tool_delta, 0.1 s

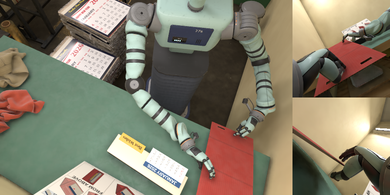R 270 839 67, 35 45 -82, 31 -88 -36, 47, tips 13 10 104, 18 70 106, 4 70 105. L 452 903 247, -58 74 -34, 31 58 75, 0, tips 17 -37 68, 14 -42 105, 5 -36 63. Base. Camera 904, 2 90 44, 100 -2 0

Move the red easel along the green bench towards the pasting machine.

R500500500500500500491t500505500i500495500m500495500 L500500501t500500500i500502500m500500500 B500500500
